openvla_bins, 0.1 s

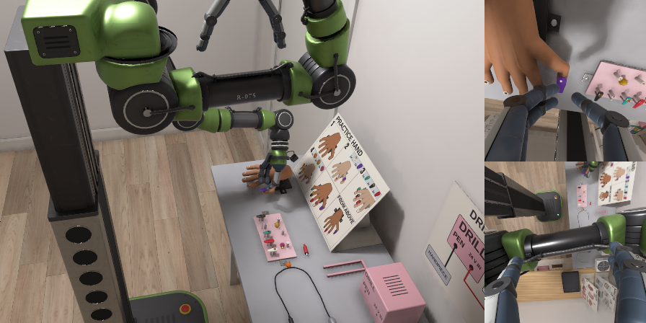R -1 -224 869, -4 76 65, 97 -12 19, 126, tips 0 -75 146, 12 74 147, -12 74 147. L 88 79 1679, -30 79 54, 34 62 -71, 18, tips 0 18 145, 12 -17 147, -12 -18 146. Base. Camera 2021, 3 -76 -65

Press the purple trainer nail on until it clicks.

128 128 128 128 128 128 255 128 128 128 128 128 128 128 128 128 128 130 129 128 128 128 36 128 128 128 128 128 128 128 128 128 128 128 128
